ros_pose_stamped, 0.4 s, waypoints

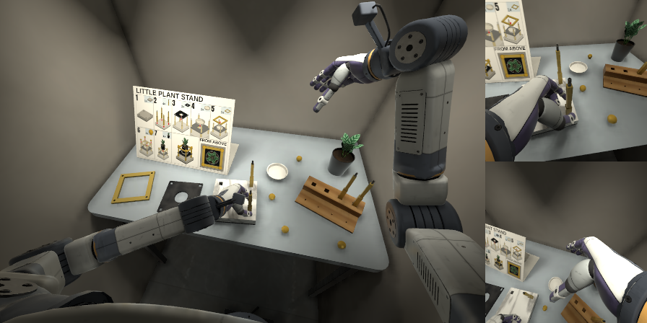R 620 -81 1212, 0 53 -85, 100 0 0, 96, tips 15 -12 123, 21 106 124, 4 106 125, -13 107 122, -28 104 102. L 443 56 906, 10 -57 -82, -98 -18 0, 19, tips 14 -23 124, 15 -71 125, 6 -43 74, -10 -41 66, -21 -39 59. Base. Camera 127 15 1480, 65 13 -75, 19 -98 0
right_pose: {position: {x: 0.6200, y: -0.0809, z: 1.2117}, orientation: {x: -0.679, y: -0.680, z: -0.195, w: 0.195}}
right_gripper: {position: 0.0960}
right_thumb: {thumb_x: 0.0149, thumb_y: -0.0120, thumb_z: 0.1231}
right_index: {index_x: 0.0211, index_y: 0.1057, index_z: 0.1242}
right_middle: {middle_x: 0.0040, middle_y: 0.1063, middle_z: 0.1253}
right_ring: {ring_x: -0.0125, ring_y: 0.1067, ring_z: 0.1216}
right_little: {little_x: -0.0281, little_y: 0.1044, little_z: 0.1022}
left_pose: {position: {x: 0.4434, y: 0.0555, z: 0.9057}, orientation: {x: 0.732, y: -0.610, z: 0.233, w: 0.195}}
left_gripper: {position: 0.0192}
left_thumb: {thumb_x: 0.0144, thumb_y: -0.0230, thumb_z: 0.1238}
left_index: {index_x: 0.0151, index_y: -0.0709, index_z: 0.1252}
left_middle: {middle_x: 0.0061, middle_y: -0.0435, middle_z: 0.0742}
left_ring: {ring_x: -0.0096, ring_y: -0.0406, ring_z: 0.0658}
left_little: {little_x: -0.0209, little_y: -0.0392, little_z: 0.0592}
base: {forward: 0.0000, left: 0.0000, turn_left: 0.000}

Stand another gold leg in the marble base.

left_pose: {position: {x: 0.4481, y: 0.0947, z: 0.9849}, orientation: {x: 0.701, y: -0.644, z: 0.227, w: 0.208}}
left_thumb: {thumb_x: 0.0145, thumb_y: -0.0231, thumb_z: 0.1238}
left_index: {index_x: 0.0149, index_y: -0.0714, index_z: 0.1252}
left_middle: {middle_x: 0.0067, middle_y: -0.0436, middle_z: 0.0737}
left_ring: {ring_x: -0.0097, ring_y: -0.0406, ring_z: 0.0660}
left_little: {little_x: -0.0206, little_y: -0.0393, little_z: 0.0591}
base: {forward: -0.0001, left: 0.0000, turn_left: 0.000}
